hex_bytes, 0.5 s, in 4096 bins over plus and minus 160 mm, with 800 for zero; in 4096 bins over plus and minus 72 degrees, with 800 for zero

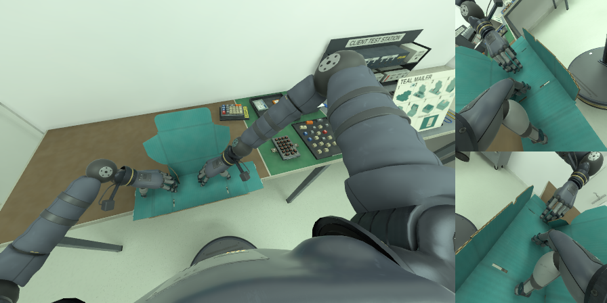R -54 608 288, -4 100 0, -97 -3 -24, 96, tips 15 -11 122, 21 106 124, 4 106 126, -13 107 122, -28 104 103. L -275 598 231, -4 100 -1, -97 -4 -25, 96, tips 15 12 123, 21 -106 124, 4 -106 125, -13 -107 122, -28 -104 103. Base. Head -15 54. Camera 1425, 0 81 59, 100 0 0

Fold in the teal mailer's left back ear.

8008008008008008000008008008008008008007FF8067F18008008008008008008A5A78815800800800000800800800800800800800800800800800800800800800800800800800800
